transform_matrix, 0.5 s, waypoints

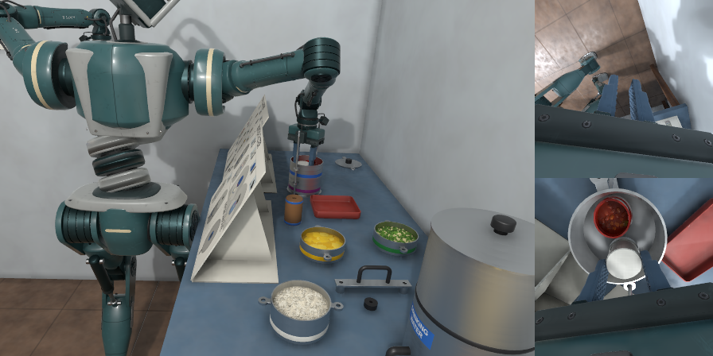R 160 -503 113, 1 1 -100, -58 -81 -1, 46. L 451 232 320, -1 0 -100, 80 -59 -1, 18. Base. Camera -994 -333 521, 93 -4 -38, -3 -100 5
right matrix: 0.811 -0.585 0.006 0.160 -0.585 -0.811 0.009 -0.503 0.000 -0.011 -1.000 0.113; gripper: 0.046
left matrix: 0.594 0.804 -0.006 0.451 0.804 -0.594 0.003 0.232 -0.001 -0.007 -1.000 0.320; gripper: 0.018
base: 0.000 0.000 0.000

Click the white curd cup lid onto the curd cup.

right matrix: 0.811 -0.586 0.006 0.161 -0.586 -0.811 0.008 -0.503 0.000 -0.010 -1.000 0.099; gripper: 0.034
